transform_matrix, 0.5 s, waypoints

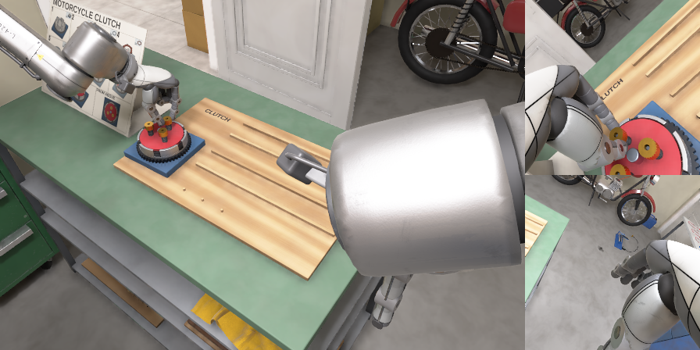R 535 -317 304, 0 0 -100, 100 0 0, 104, tips 9 -10 133, 25 112 135, 7 113 135, -11 113 131. L 598 332 93, -1 2 -100, -100 -8 1, 5, tips 16 -36 134, 17 -65 136, 7 -48 69, -11 -46 61. Camera 283 -391 659, 45 55 -71, 76 -65 -2
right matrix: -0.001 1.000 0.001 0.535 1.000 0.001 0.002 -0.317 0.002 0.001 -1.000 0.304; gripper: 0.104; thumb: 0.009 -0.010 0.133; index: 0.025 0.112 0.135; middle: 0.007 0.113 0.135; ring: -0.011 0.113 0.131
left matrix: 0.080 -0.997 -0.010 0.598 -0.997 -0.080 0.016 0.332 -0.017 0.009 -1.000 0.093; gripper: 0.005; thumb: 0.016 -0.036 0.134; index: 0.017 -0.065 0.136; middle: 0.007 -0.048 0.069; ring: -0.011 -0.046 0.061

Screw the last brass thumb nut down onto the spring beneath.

left matrix: -0.543 -0.840 0.001 0.598 -0.840 0.543 -0.001 0.333 0.001 -0.001 -1.000 0.092; gripper: 0.000; thumb: 0.018 -0.052 0.129; index: 0.019 -0.049 0.130; middle: 0.007 -0.048 0.068; ring: -0.011 -0.046 0.060
